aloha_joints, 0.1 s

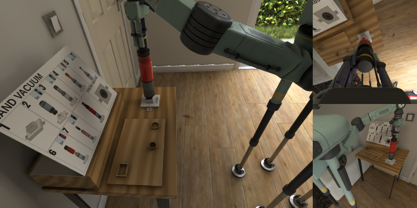R joints 1 113 79 68 72 108 144, 680 -353 347, -1 0 -100, -61 -79 0, 36. Torso joints 606. Base. Camera 742 353 618, -10 -74 -67, -98 20 -8
[0.009, 1.972, 1.377, 1.189, 1.250, 1.891, 2.510, 0.30, 0.606, 0.000, 0.000, 0.000]

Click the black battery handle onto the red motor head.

[0.011, 1.974, 1.375, 1.183, 1.246, 1.898, 2.512, 0.22, 0.606, 0.000, 0.000, 0.000]
